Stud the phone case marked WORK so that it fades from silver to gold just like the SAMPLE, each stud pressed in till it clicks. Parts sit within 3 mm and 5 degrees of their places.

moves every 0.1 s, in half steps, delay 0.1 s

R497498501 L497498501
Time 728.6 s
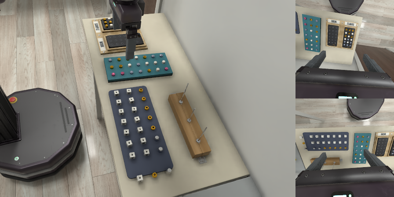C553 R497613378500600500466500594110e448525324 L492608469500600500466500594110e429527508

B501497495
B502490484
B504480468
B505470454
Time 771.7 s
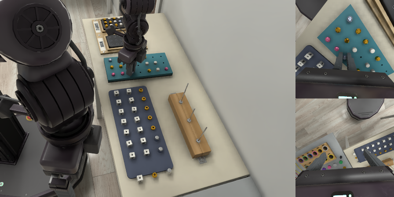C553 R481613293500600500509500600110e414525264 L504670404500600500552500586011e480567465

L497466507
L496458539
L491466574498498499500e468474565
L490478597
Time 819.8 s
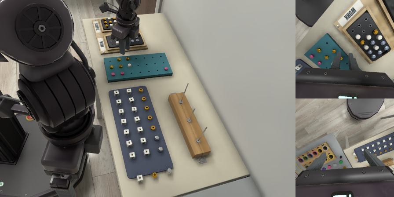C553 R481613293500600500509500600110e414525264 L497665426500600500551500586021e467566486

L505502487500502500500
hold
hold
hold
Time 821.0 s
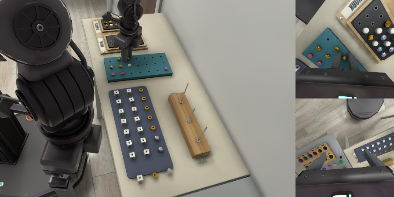C553 R481613293500600500509500600110e414525264 L500670421500600500552500585021e471569481

L497502501500500500479
hold
hold
hold
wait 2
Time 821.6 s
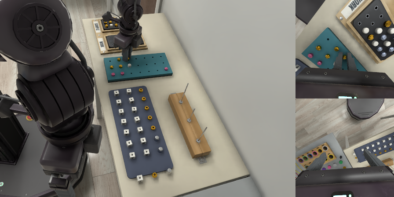C553 R481613293500600500509500600110e414525264 L500670421500600500552500585012e471569481

L497498501
L497484501
L495466507
L481458531500498500500
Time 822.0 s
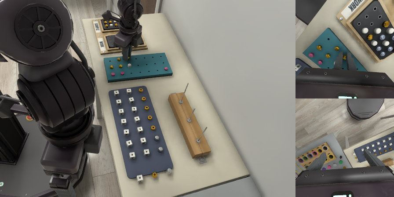C553 R481613293500600500509500600110e414525264 L500669421500600500552500585011e471568481

L465464563500496500500
L455478583498496499500e435484567
L453494589500496500500e430490565
L459502577500496500500
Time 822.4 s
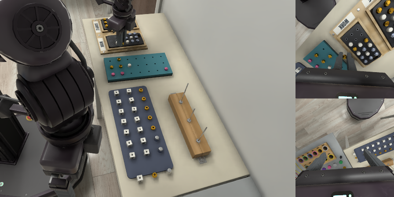C553 R481613293500600500509500600110e414525264 L492662435500600500550500587011e461564493

L469504559500496500500
L481504533
hold
hold
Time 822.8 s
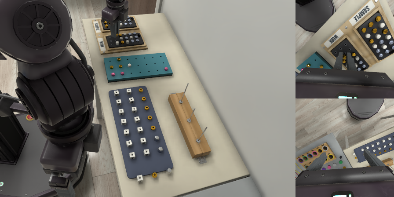C553 R481613293500600500509500600110e414525264 L487663446500600499548500588011e448565502

hold
hold
hold
L499514502
L500530500
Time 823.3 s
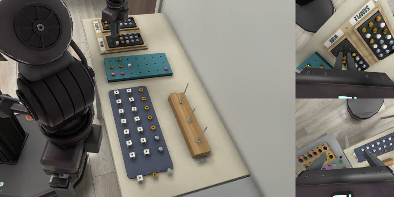C553 R481613293500600500509500600110e414525264 L487663446500600500548500588011e448565502

L500526500
L500514500
L498508499
L497506501
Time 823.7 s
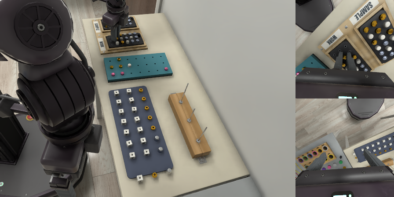C553 R481613293500600500509500600110e414525264 L487668446500600500548500588011e450567501

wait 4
L498502499500500500510
hold
hold
hold
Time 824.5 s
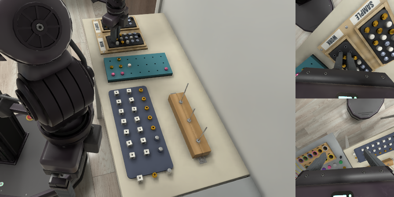C553 R481613293500600500509500600110e414525264 L487669446500600500548500588011e450567501

hold
hold
L499490502
L499474502
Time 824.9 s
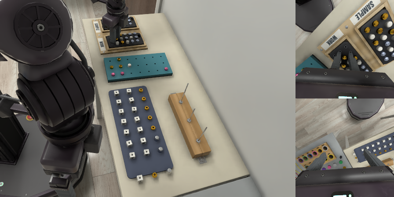C553 R481613293500600500509500600110e414525264 L487669446500600500548500588021e450567501

L504470484
L518482453500502500500
L530492428
L537496416500504500500e578494432
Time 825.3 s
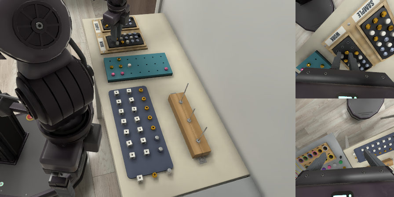C553 R481613294500600500509500600110e414525264 L488664443500600499548500588021e453566499

L539498412500504500500
L537500411
L530502422500502500500
L525502435500504500500
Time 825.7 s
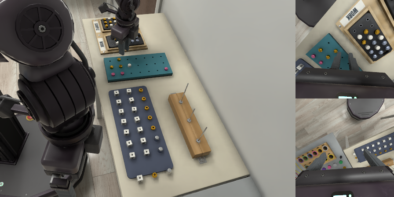C553 R481613293500600500509500600110e414525264 L498664422500600500550500586021e469566484

L517502457
L507500483
hold
hold
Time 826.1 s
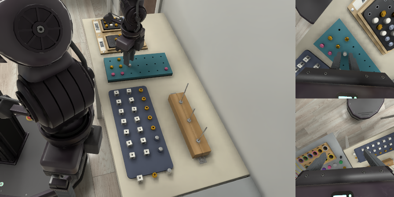C553 R481613293500600500509500600110e414525264 L502665412499600500552500586021e475567474

hold
hold
L499516502
L499532502
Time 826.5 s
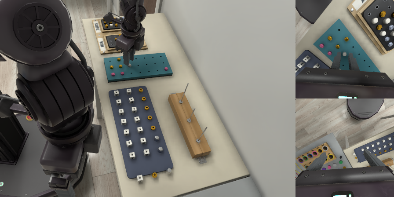C553 R481613293500600500509500600110e414525264 L502665412500600500552500586021e475567475

L497528501e506508490
L497514501
L499504502
hold
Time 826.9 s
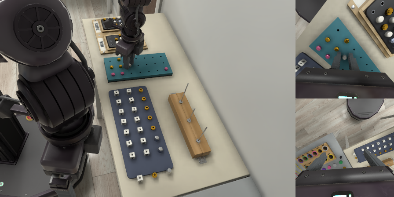C553 R481613293500600500509500600110e413526265 L502670412500600500552500586021e476569473

hold
L497502501500500500479
hold
hold
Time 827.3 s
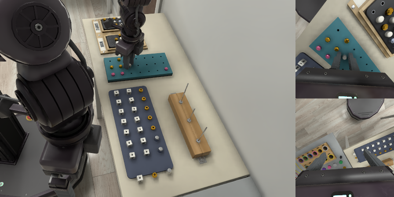C553 R481613293500600500509500600110e414526265 L502670412500600500552500586021e476569473

hold
L497498501
L499484502
L497466507
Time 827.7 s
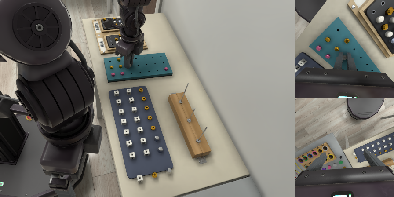C553 R481613293500600500509500600110e414526265 L502670412500600500552500586011e476569473

L484458537
L468464571500498500500
L457478593498496499500
L454492602e431490578
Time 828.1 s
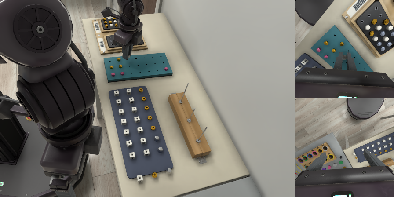C553 R481613293500600500509500600110e413526264 L500664417500600500552500586011e470565482

L456500603500498500500e425492572
L458504597502496501500e421504566
L461506584e427508551
L471502564500498500500
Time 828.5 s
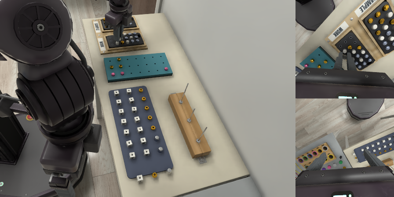C553 R481613293500600500509500600110e414525264 L490662439500600499549500587011e453565499

L484500537500498500500
L493500512
hold
hold
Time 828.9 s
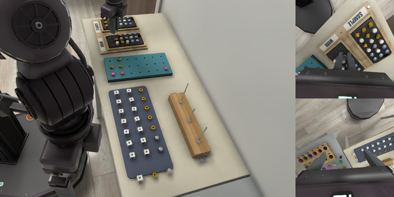C553 R481612294500600500509500600110e414525264 L485663451500600499548500588011e443565505

L498498499
hold
hold
L498498499
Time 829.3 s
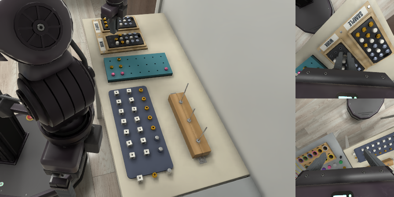C553 R481613293500600500509500600110e414525264 L485663451500600500548500588011e444565505

L498498499
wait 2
L497516501
L497532501
L498526499
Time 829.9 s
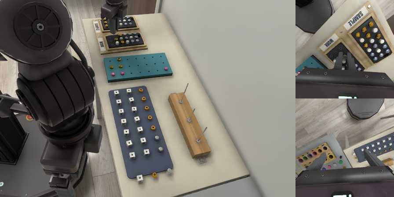C553 R481613293500600500509500600110e414525264 L485664451500600500548500588011e444566504

L498512499
L500508500
L498506499
hold
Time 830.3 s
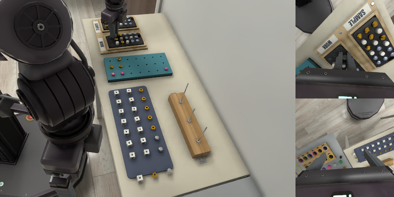C553 R481613293500600500509500600110e414525264 L485668451500600500548500588011e445567504

hold
hold
hold
L498502499
hold
hold
L498502499500500500510
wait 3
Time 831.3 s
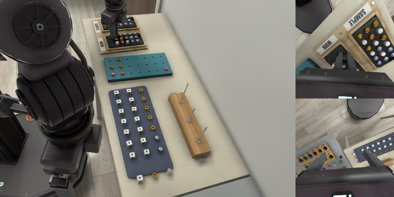C553 R481613293500600500509500600110e414525264 L485669451500600500548500588011e445567504

hold
hold
L497490501
L497476501
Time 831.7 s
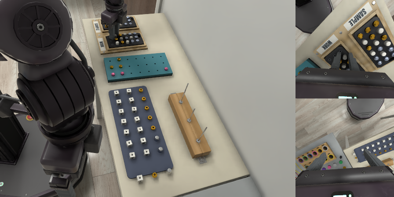C553 R481613293500600500509500600110e414525265 L485669451500600500548500588021e446567504

L502472484
L508482456500502500500
L511490433500504500500
L514494420
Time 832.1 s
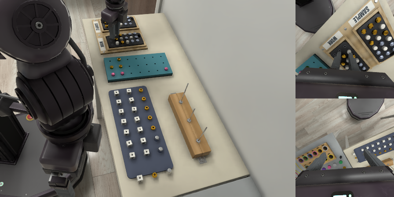C553 R481613294500600500509500600110e414525264 L487664445500600500549500587021e448566502

L514498415500502500500e572494442
L514502415500504500500
L513502423
L509502439500502500500
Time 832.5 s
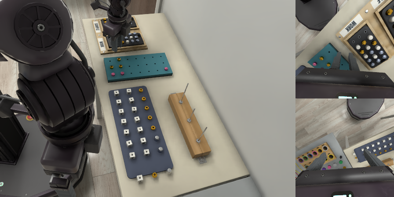C553 R481613293500600500509500600110e414525264 L490664426500600500551500586021e463565490

L505502459498502499500
L502502484498502499500
L498500499
hold
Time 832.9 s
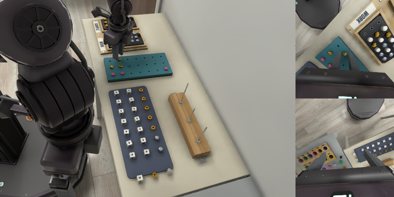C553 R481613293500600500509500600110e414525264 L492665419500600500552500585021e470567483

hold
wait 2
L499498502
hold
hold
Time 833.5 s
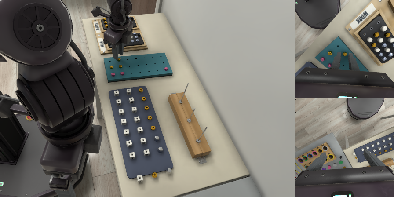C553 R481613293500600500509500600110e414525264 L492665419500600500552500585021e469567483

L499500502
hold
L497502501
L497516501
L497528501
L499526502
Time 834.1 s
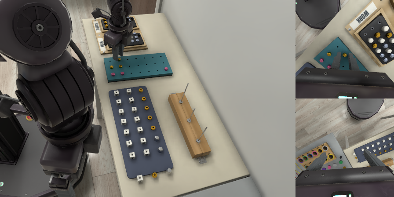C553 R481613293500600500509500600110e414525264 L492668419500600500552500585021e470567483

L500516500
hold
hold
L498502499500500500479
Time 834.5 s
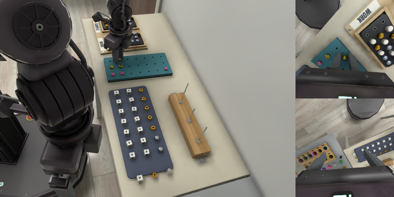C553 R481613293500600500509500600110e414525264 L492670419500600500552500585021e470569482

hold
hold
hold
hold
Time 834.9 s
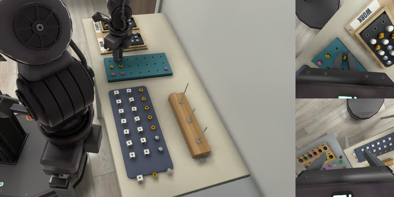C553 R481613293500600500509500600110e414525264 L492670419500600500552500585012e470569482

hold
L499498502
L499484502
L498466506
L487458527500498500500e482476525
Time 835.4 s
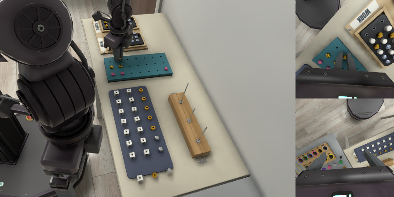C553 R481613293500600500509500600110e414525264 L492669419500600500552500585011e470569482

L476464551500496500500e461478545
L470480566500496500500e448490557
L468496571500496500500e445496554
L473502563500496500500e448500546
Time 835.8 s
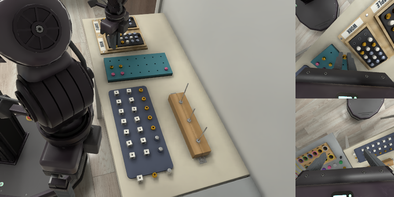C553 R481613293500600500509500600110e414525264 L488662428500600500550500587011e462565491

L481502548500496500500
L487504527
hold
hold
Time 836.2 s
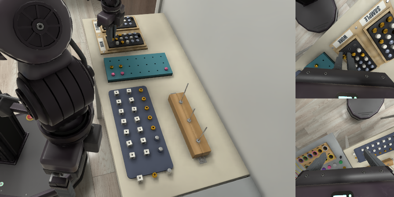C553 R481613293500600500509500600110e414525264 L484663439500600499548500588011e452565499

L498498499
hold
hold
L499516502
L500530500
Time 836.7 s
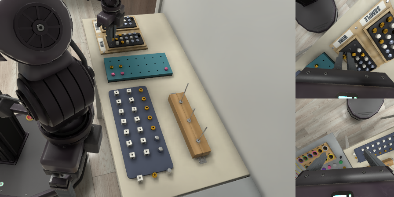C553 R481613293500600500509500600110e414525264 L484663439500600500548500588011e452565499

L498526499
L498514499
L498508499
L497506501
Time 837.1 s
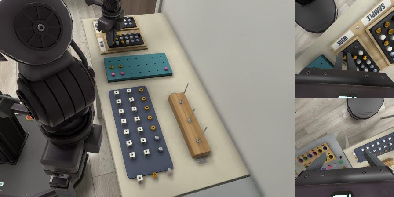C553 R481613293500600500509500600110e414525264 L484668439500600500548500588011e454567499

hold
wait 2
L500502500500500500510
hold
hold
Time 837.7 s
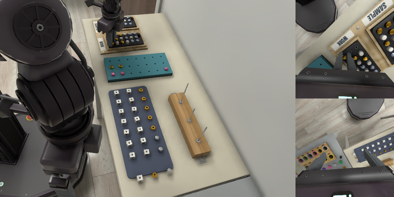C553 R481613293500600500509500600110e414525264 L484669439500600500548500588011e454567498

hold
hold
hold
L497490501
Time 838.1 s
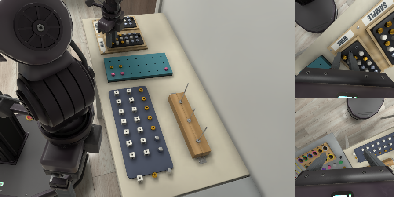C553 R481613293500600500509500600110e414525264 L484669439500600500548500588021e454568498

L497474501
L499470485
L500482457500502500500
L501492436e557494453
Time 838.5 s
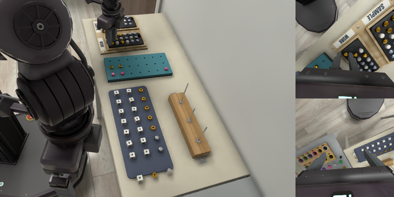C553 R481613293500600500509500600110e414525264 L484665438500600500548500588021e454566498

L504496424500504500500
L505498420
L503502420500504500500
L500502427
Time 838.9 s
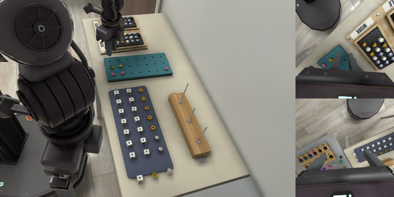C553 R481613293500600500509500600110e414525264 L485664420500600500550500587021e466566487

L500502440500502500500
L500502461e525498463
L499502485498502499500
hold
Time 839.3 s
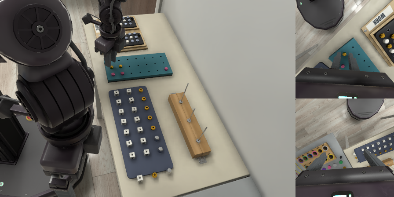C553 R481613293500600500509500600110e414525264 L485665409500600500551500586021e475567475

hold
hold
hold
L500516500
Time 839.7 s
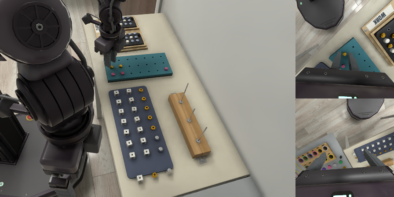C553 R481613293500600500509500600110e414525264 L485665408500600500552500585021e475567475

L499530502
L497528501
L497516501
hold
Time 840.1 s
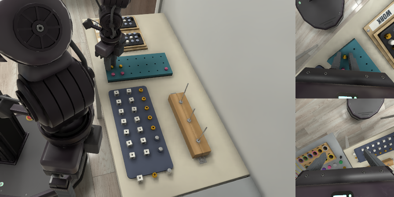C553 R481613293500600500509500600110e414525264 L486670408500600500552500585021e475570474

hold
L497502501500500500479
hold
hold
hold
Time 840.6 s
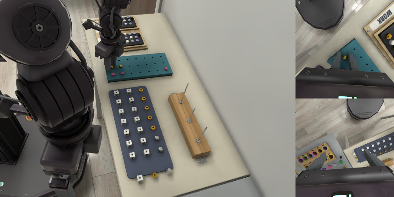C553 R481613293500600500509500600110e414525264 L486670408500600500552500585021e475570474

hold
hold
L499498502
L499484502
L497466507
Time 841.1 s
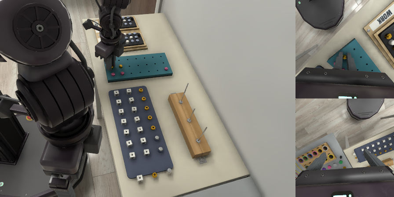C553 R481613293500600500509500600110e414525264 L486670408500600500552500585011e475570474

L493458534500498500500
L492464565
L490478586500498500500
L489492594500496500500e438488572
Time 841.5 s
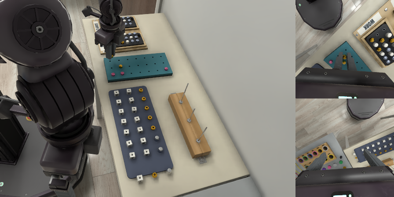C553 R481613293500600500509500600110e414525264 L485663415500600500551500586011e470566482

L490500597500496500500
L490502593
L489504577500498500500
L492504559500496500500
